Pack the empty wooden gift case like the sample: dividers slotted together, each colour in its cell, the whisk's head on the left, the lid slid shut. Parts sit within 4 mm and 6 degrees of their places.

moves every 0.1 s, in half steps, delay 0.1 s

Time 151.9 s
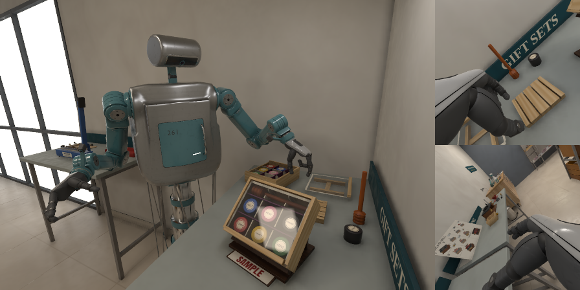C515 R395572387574517435433527430096t515488623i521606624m504606625e372577506 L579590458497600491417502556032t515486625i515421625m506457574e550572542

L531512420496508504500
L535514406493510504500
L536514402493510504500i500499500
L537516400493510504500
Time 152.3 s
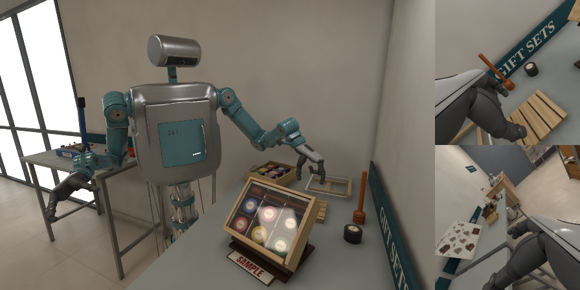C515 R395573387574517435433527430096t515488623i521606624m504606625e372577506 L585592443494599489421502561045t515494625i515412625m506457574e554572530

L540516400493510504500
L540516400493512504500
L537514400493512504500
L536516402493510504500
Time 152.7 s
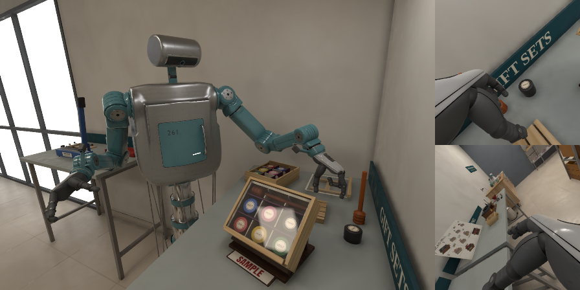C515 R395573387574517435433527430096t515488623i521606624m504606625e372577506 L593595422489598486426502567046t515495625i515412625m506457574e557569511

L536518407493510504500
L530524424494508503500
L521528444496506501500
L511526471
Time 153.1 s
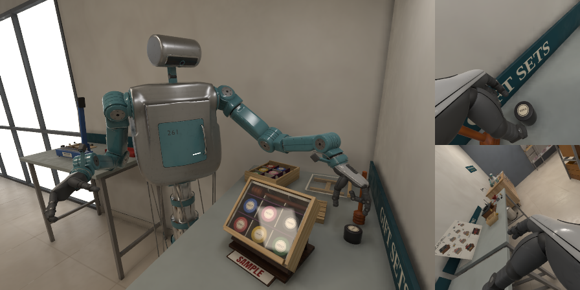C515 R395573387574517435433527430096t515488623i521606624m504606625e372577506 L601599403484597483431502572045t515495625i515412625m506457574e557562492

L503522489
hold
L500504500
hold
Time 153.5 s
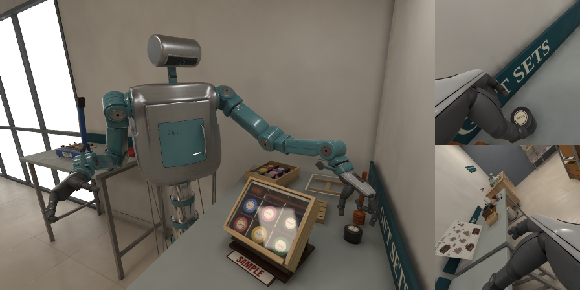C515 R395573387574517435433527430096t515488623i521606624m504606625e372577506 L602604399484597482432502573045t515495625i515412625m506457574e556560488

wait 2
L499508501
L497516500
L497528500
L497534500499500501500
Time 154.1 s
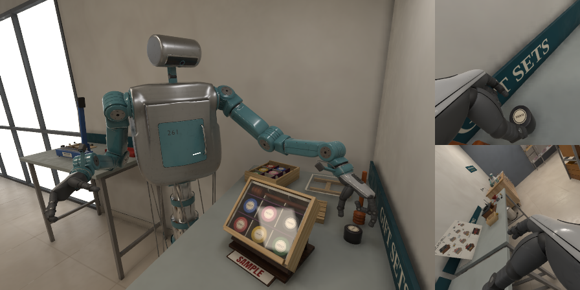C515 R395573387574517435433527430096t515488623i521606624m504606625e372577506 L602605399484597482432502573045t515495625i515412625m506457574e556560488

L497534500
L500530500
L500522500
L500512500
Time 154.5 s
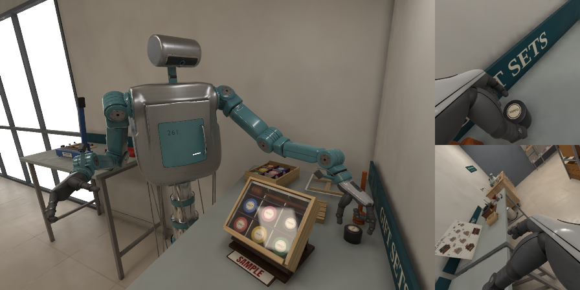C515 R395573387574517435433527430096t515488623i521606624m504606625e372577506 L601612399484597481432502573045t515495625i515412625m506457574e554561487

L500506500
hold
hold
hold
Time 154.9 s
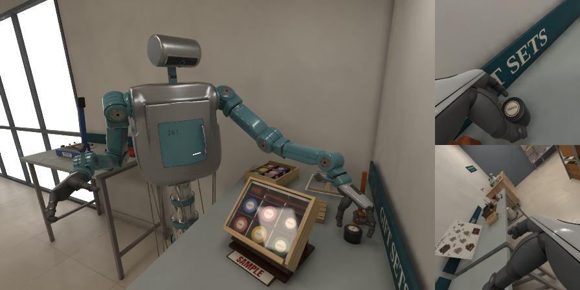C515 R395573387574517435433527430096t515488623i521606624m504606625e372577506 L601614399484597481432502573045t515495625i515412625m506457574e554561486

Lt500496500i500506500
hold
Li500506500
Lt500497500i500506500
Lt500497500i500505500
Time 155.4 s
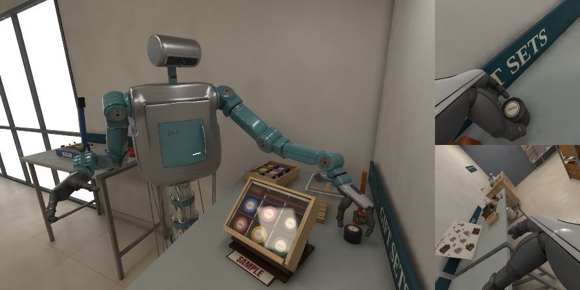C515 R395573387574517435433527430096t515488623i521606624m504606625e372577506 L601614399484597481432502573039t515491625i515418625m506457574e554561486

Lt500497500i500505500
Lt500497500i500505500
Lt500496500i500505500
Lt500496500i500505500
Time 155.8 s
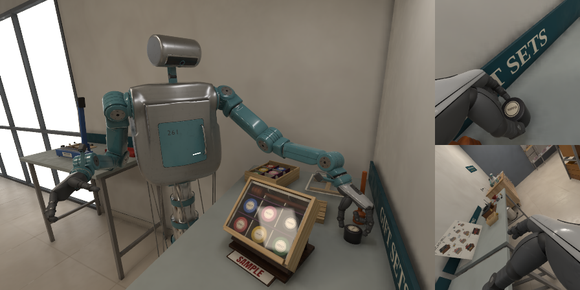C515 R395573387574517435433527430096t515488623i521606624m504606625e372577506 L601614399484597481432502573033t515488625i515424625m506457574e554561486

Lt500496500i500504500
Lt500498500i500502500
Lt501494499i501506499m500500497
L500494500
L500486500t501492499i501507499m500500497
L498472504m500500497
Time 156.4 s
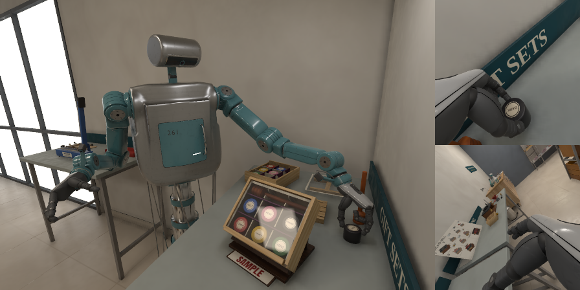C515 R395573387574517435433527430096t515488623i521606624m504606625e372577506 L601613399484597481432502573030t515486624i515427625m506457571e554561487

L495460513500502500500m500500497
L488458534500506500500m500500497
L475466557500512500500
L467476579500516500500m500500497
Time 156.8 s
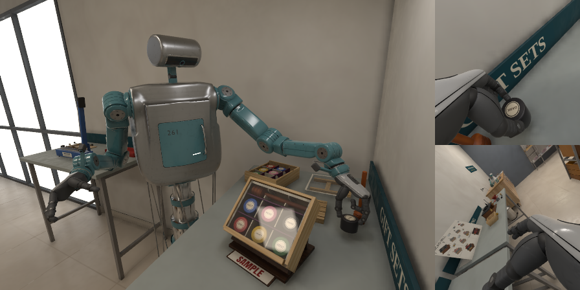C515 R395573387574517435433527430096t515488623i521606624m504606625e372577506 L599606404483597482434503575029t515486624i515426625m507457568e556563492

L463482588500520500500
L460486594501522501500
L458488595501522501500m500499498
L460488597501520501500
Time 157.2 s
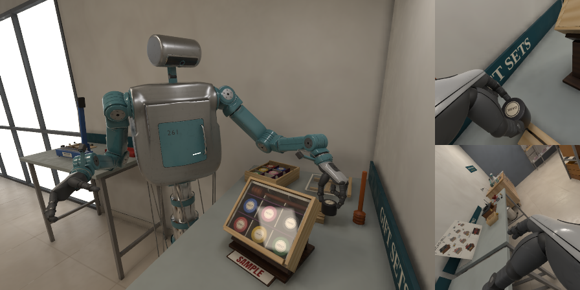C515 R395573387574517435433527430096t515488623i521606624m504606625e372577506 L591602422482597485445503583029t515486624i515426625m507457565e558569512

L460488597500520503500
L460488597500520503500
L460488594501520501500
L460488594500522500500
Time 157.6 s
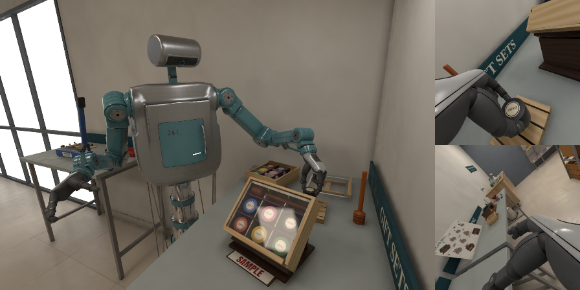C515 R395573387574517435433527430096t515488623i521606624m504606625e372577506 L582599443479597487457503590030t515486624i515426625m507456564e558568535

L461488595500522500500
L460488597501520501500
L461488595501520501500
L461488595501520501500
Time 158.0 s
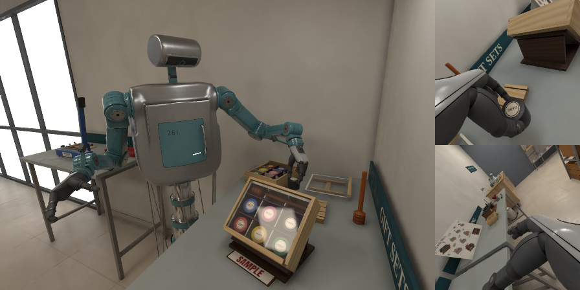C515 R395572387574517435433527430096t515488623i521606624m504606625e372577506 L573597463478597491471503596030t515486624i515426625m507456564e553564554

L461488595501520501500
L460488597501520501500
L461488595499520501500
L461488595499520501500
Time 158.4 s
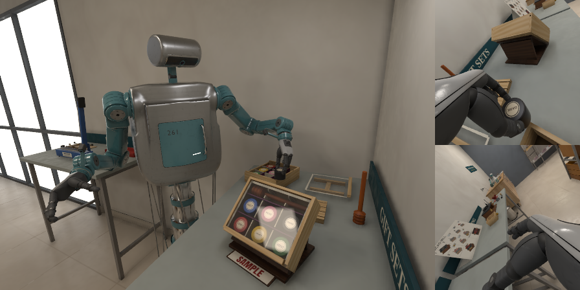C515 R395573387574517435433527430096t515488623i521606624m504606625e372577506 L565594483477597494486502599030t515486624i515426625m507456564e543559570

L461488595501520501500
L464494587501518501500
L473504570500516500500
L482512548500510500500
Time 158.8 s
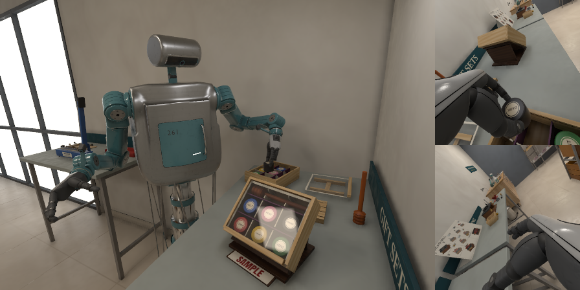C515 R395572387574517435433527430096t515488623i521606624m504606625e372577506 L556592502476597497499503600030t515486624i515426625m507456564e528555581

L490516524
L498512507501502501500
L501506501
hold
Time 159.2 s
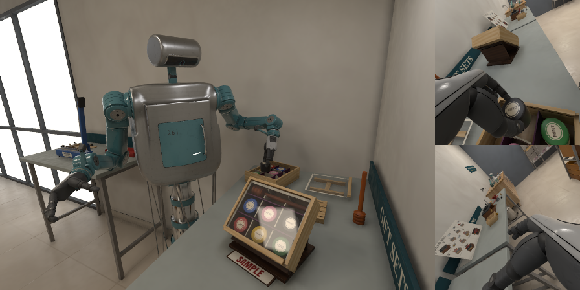C515 R395573387574517435433527430096t515488623i521606624m504606625e372577506 L555595506476597498503503600030t515486624i515426625m507456564e523554584

hold
L499508499
L499520496
L500534497
L501546499
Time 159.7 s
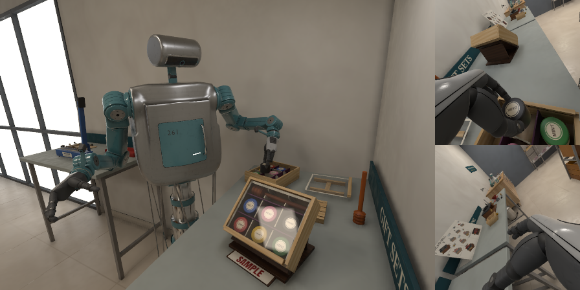C515 R395573387574517435433527430096t515488623i521606624m504606625e372577506 L554597506475597498503502600030t515486624i515426625m507456564e523555583

L501550499
L500548500
L500538500
L500528500
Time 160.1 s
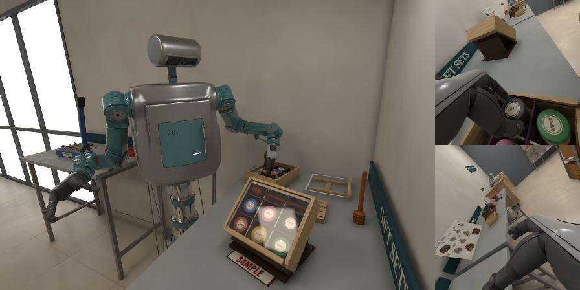C515 R395573387574517435433527430096t515488623i521606624m504606625e372577506 L555607506475597498503502600030t515486624i515426625m507456564e521558582

L500520500
L500512500
hold
hold
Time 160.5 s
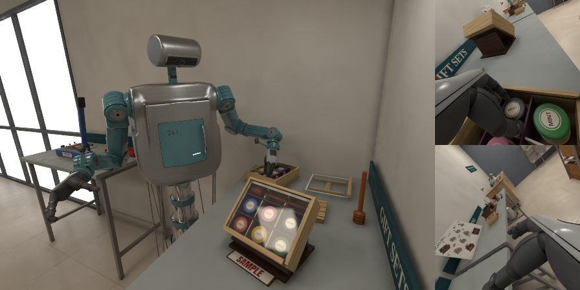C515 R395573387574517435433527430096t515488623i521606624m504606625e372577506 L555612506475597498503502600030t515486624i515426625m507456564e521559581

L500500500
hold
hold
Lt500496500i500504500
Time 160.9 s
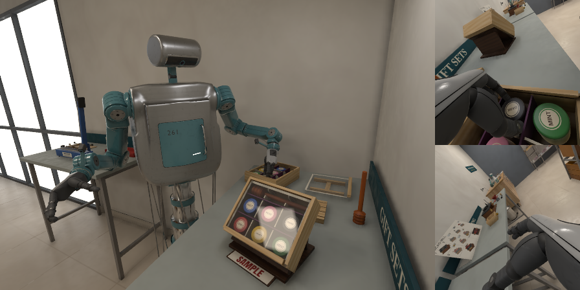C515 R395573387574517435433527430096t515488623i521606624m504606625e372577506 L555612506475597498503502600030t515486624i515426625m507456564e521559581

Lt500499500i500501500
Lt500501500i500499500
Lt500502500i500499500
Li500499500
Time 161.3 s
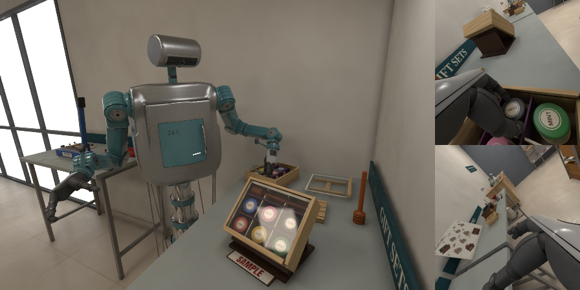C515 R395573387574517435433527430096t515488623i521606624m504606625e372577506 L555612506475597498503502600031t515487624i515425626m507456564e521559581

hold
hold
L499498501
L500490503
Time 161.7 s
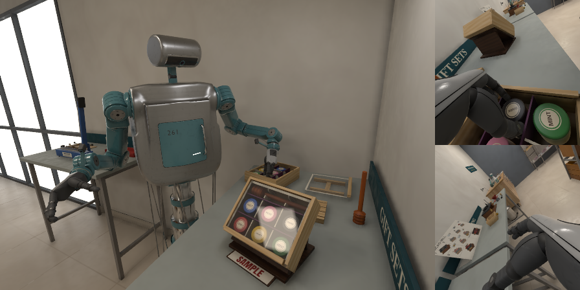C515 R395573387574517435433527430096t515488623i521606624m504606625e372577506 L555612506475597498503503600033t515488624i515425626m507456564e521559581

L500478503
L501464501
L501446499t500499500i500498500m500501503e504490507
L506434492499496501500t500497500m500501506
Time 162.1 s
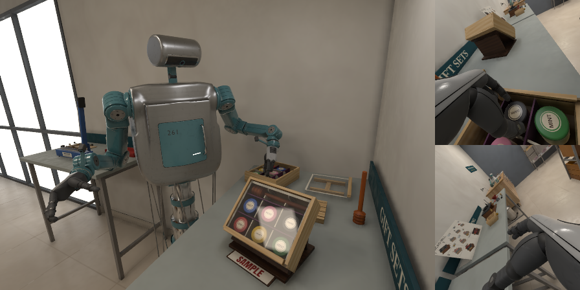C515 R395573387574517435433527430096t515488623i521606624m504606625e372577506 L555608506475597498503503600033t515488624i515424626m507456564e521558582

L514426483496492507500i500498500m500500506
L529422475491488514500m500500506
L542420466487484518500i500499500m500500505
L549420459485480522500
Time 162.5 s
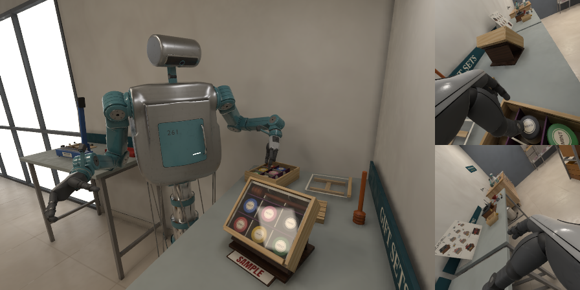C515 R395573387574517435433527430096t515488623i521606624m504606625e372577506 L558592503471596494498506600031t515485624i515423626m507456570e526556582

L553420454484478524500
L553424454482478525500
L553432454482478525500
L552442453482478525500
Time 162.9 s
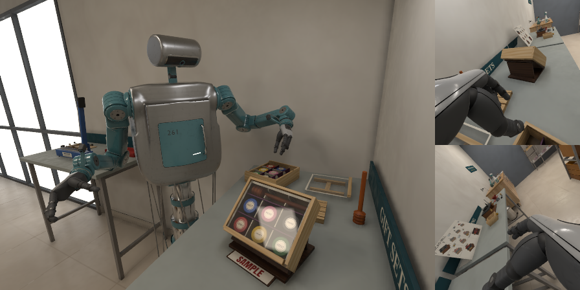C515 R395573387574517435433527430096t515488623i521606624m504606625e372577506 L568575493458588478481515597031t515485624i515422626m507457574e538556576

L552456453484476524500
L553468454483476522500
L553478454483476522500
L552484453484476524500e525504474
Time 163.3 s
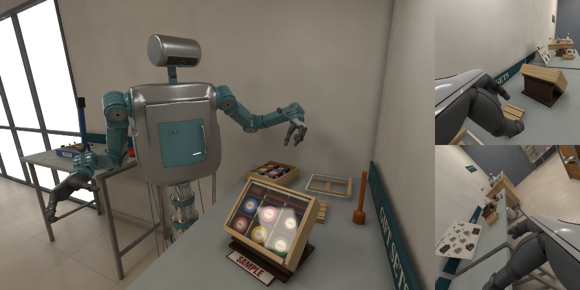C515 R395573387574517435433527430096t515488623i521606624m504606625e372577506 L579564483448575460462522590031t515485624i515422626m507457574e547556570

L550486454482478525500e523504475
L550490454481478524500
L550492454483476522500
L550492454484476524500
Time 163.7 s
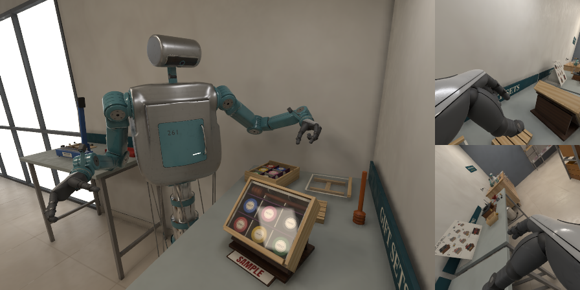C515 R395573387574517435433527430096t515488623i521606624m504606625e372577506 L590561472444559442444524579031t515485624i515422626m507457574e552558564

L550494454484476524500
L551500452484476524500
L549508453484476524500
L549518453484476524500
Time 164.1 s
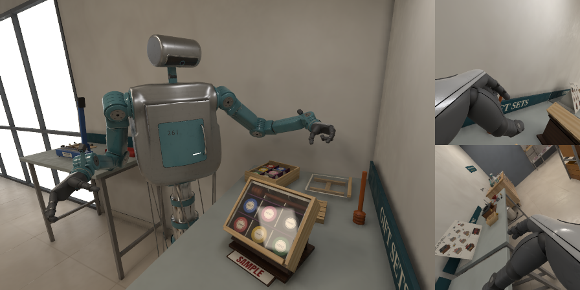C515 R395572387574517435433527430096t515488623i521606624m504606625e372577506 L601559462446542427428521566031t515485624i515422626m507457574e555561556

L549530453484476524500
L549542453482476525500
L549552453482476525500
L546558453484476524500
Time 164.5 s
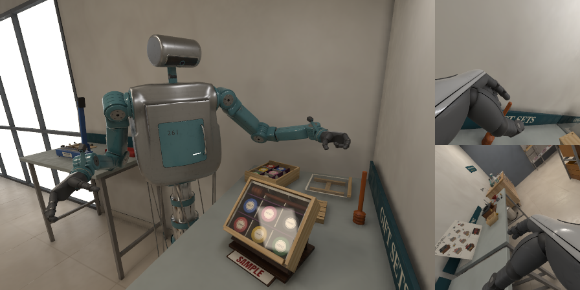C515 R395573387574517435433527430096t515488623i521606624m504606625e372577506 L612564451453522414415514550031t515485624i515422626m507457574e555567546

L546562453485476522500
L541558453485478519500
L528546451490484515500
L514530456494490511500
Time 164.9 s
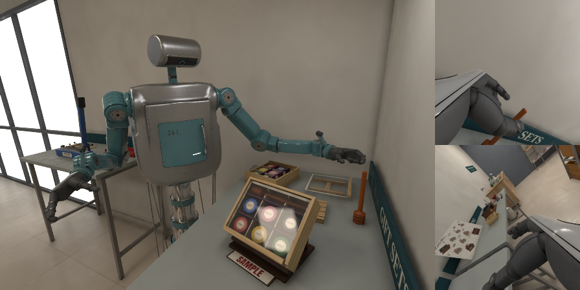C515 R395573387574517435433527430096t515488623i521606624m504606625e372577506 L622575441466505406406504534031t515485624i515422626m507457574e553573530

L503514469497494506500
L496504482
hold
L499500499
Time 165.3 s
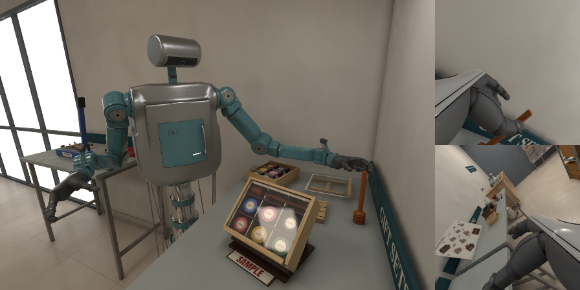C515 R395573387574517435433527430096t515488623i521606624m504606625e372577506 L623579434470500405405500530031t515485624i515422626m507457574e552574522

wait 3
Lt500502500i500497500m500500502
Lt500509501i502489501m499497518
Lt500519501i504481501m498484539
Lt500522499i505480499m498452547
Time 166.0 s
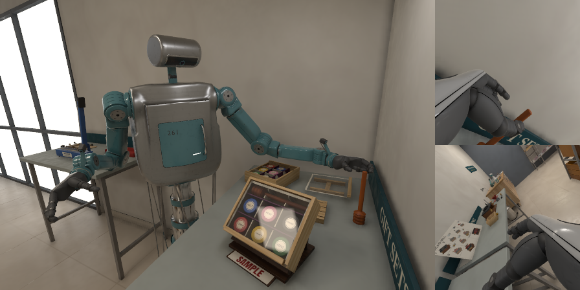C515 R395573387574517435433527430096t515488623i521606624m504606625e372577506 L623579433470500405405500530035t515487625i515418626m506457578e552574522

Lt500519497i505483497m499441533
Lm500453514
Lm500476501
Li500498500
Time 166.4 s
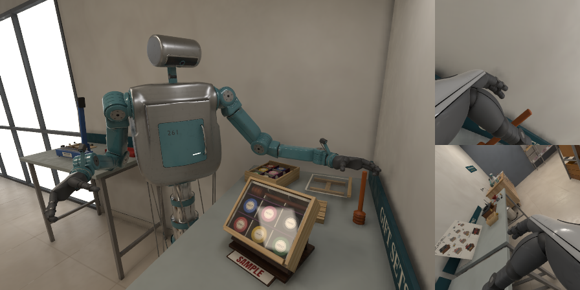C515 R395573387574517435433527430096t515488623i521606624m504606625e372577506 L623579433470500405405500530096t515510623i521396624m504402626e552574522

hold
hold
Lm500499500
L499500496t500489502i500505501m500505500
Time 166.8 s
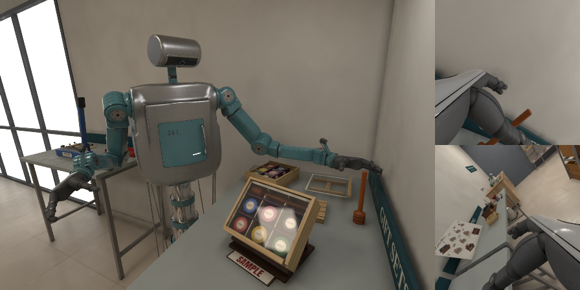C515 R395573387574517435433527430096t515488623i521606624m504606625e372577506 L623579433470500405405500530096t515512623i521394624m504394625e552574522

L496500487t500483502i500510501m500511500
L492500474t500483501i500512501m500512500
L488498464t500487500i500512500m500512500
L487500460t500489500i500512500m500512500
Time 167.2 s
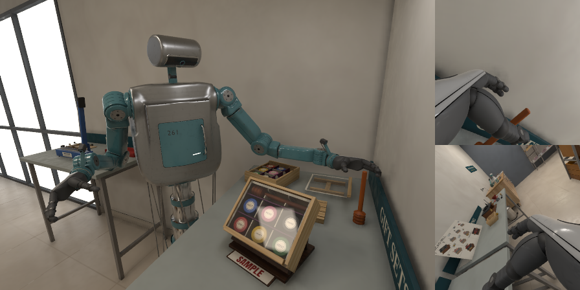C515 R395573387574517435433527430096t515488623i521606624m504606625e372577506 L622579431470500405405500530080t515498625i521404625m504404625e552574520

L487500463t500487500i500512500m500512500e500496483
L491500470t500491500i500512500m500512500e502496487
L495500480i500512500m500512500
L496500487t500497500i500505500m500510500
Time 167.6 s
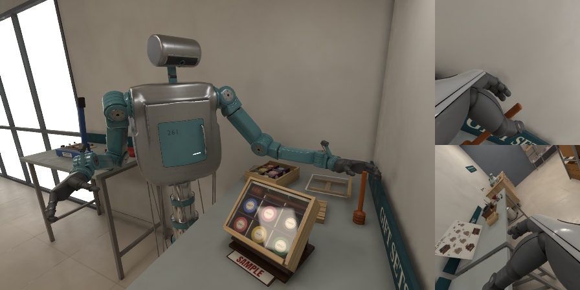C515 R395572387574517435433527430096t515488623i521606624m504606625e372577506 L620579423470500405405500530052t515484624i521418625m504418625e552574516

Li500505500m500505500
Lt500497500i500503500m500503500
Lt500497500
Lm500502500
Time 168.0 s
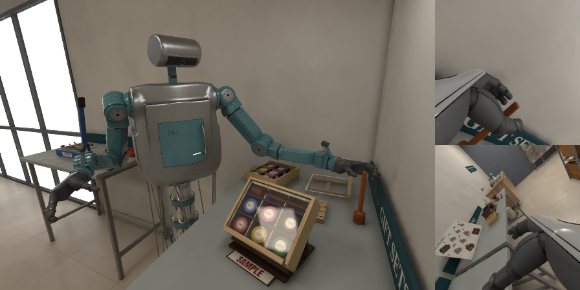C515 R395573387574517435433527430096t515488623i521606624m504606625e372577506 L619579421470500404404500530041t515482624i521426625m504427625e552574515

Lt500499500i500502500m500502500
Lt500496500i500505500m500505500
Lt500495500i500505500m500505500
Li500505500m500505500
Lt500495500i500505500m500505500
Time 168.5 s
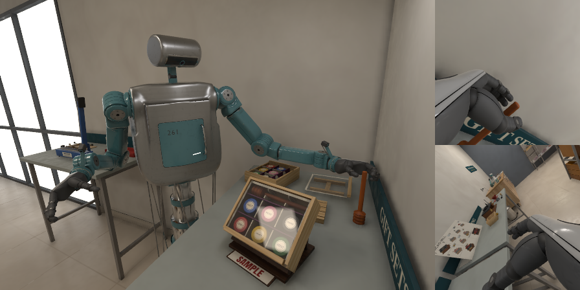C515 R395573387574517435433527430096t515488623i521606624m504606625e372577506 L619579422470500405405500530031t515477624i521431626m504431625e552574515

Lt500496500i500505500m500505500
Lt500496500i500506500m500505500
Lt500495500i500506500m500505500
Lt500495500i500506500m500505500
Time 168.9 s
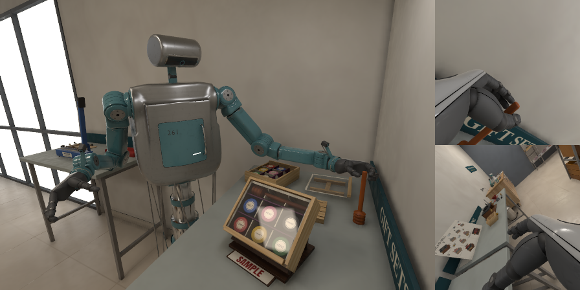C515 R395573387574517435433527430096t515488623i521606624m504606625e372577506 L619579422470500405405500530021t515473624i521437626m504437625e552574515

Lt500495500i500506500m500505500
Lt500495500i500506500m500505500
Lt500500499i500501500m500503500
Lt500493498i500505498m500502499
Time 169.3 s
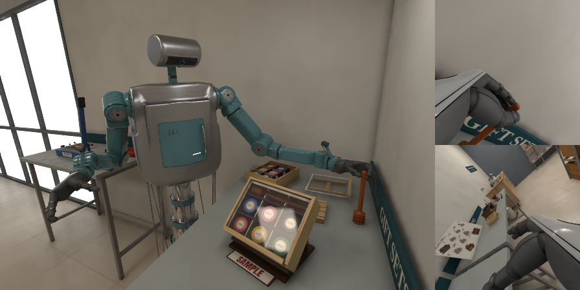C515 R395573387574517435433527430096t515488623i521606624m504606625e372577506 L619579422470500405405500530011t515469625i521443626m504442626e552574515

Lt501485495i499508496m500503497
Lt502479493i499512495m500505497
L500490500
L500480503t502482494
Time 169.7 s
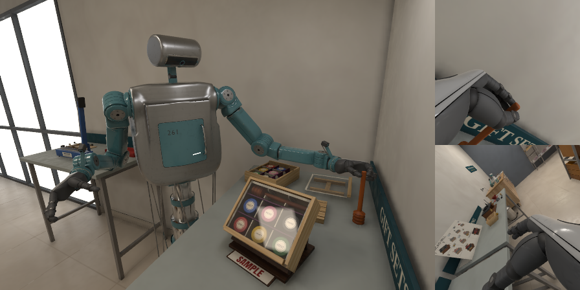C515 R395573387574517435433527430096t515488623i521606624m504606625e372577506 L619579422470500405405500530009t515467624i521444625m504443625e552574515

L493466515501498499500m500506497
L484460532503496494500
L470464559504496490500
L457474583507494487500
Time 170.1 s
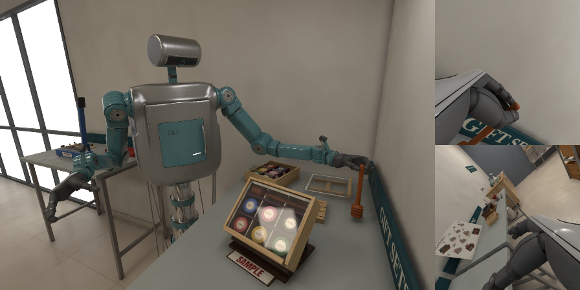C515 R395573387574517435433527430096t515488623i521606624m504606625e372577506 L618573425472502404404501528009t515467624i521444625m504443625e552574523

L448480597507492485500
L446482599507492485500e463482627
L447482601507492485500e459472619
L447482601507492485500e447468609
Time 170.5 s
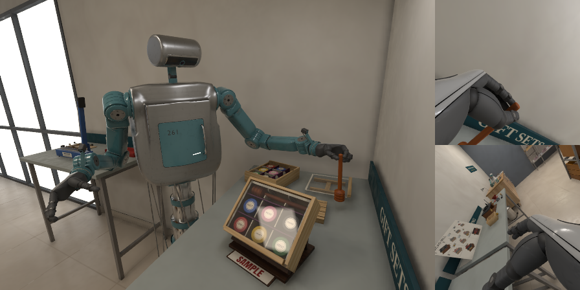C515 R395573387574517435433527430096t515488623i521606624m504606625e372577506 L608569444478510403403509523009t515467624i521444625m504443625e547572549

L445482602509492486500e431472596
L446484602510492485500e415480582
L448484602510492485500e400488566
L448484602510492485500e387494550
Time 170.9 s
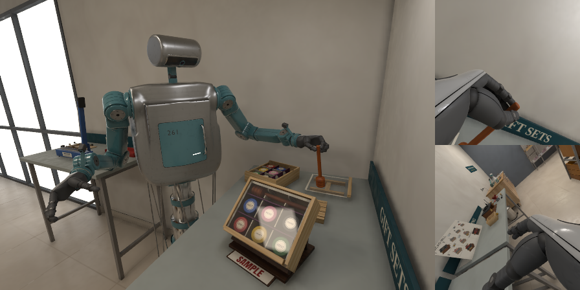C515 R395573387574517435433527430096t515488623i521606624m504606625e372577506 L597566465486519403403518518009t515467624i521444625m504443625e534565571

L448484602510492485500
L447484601510492485500
L447486601510492487500
L447488601510492487500
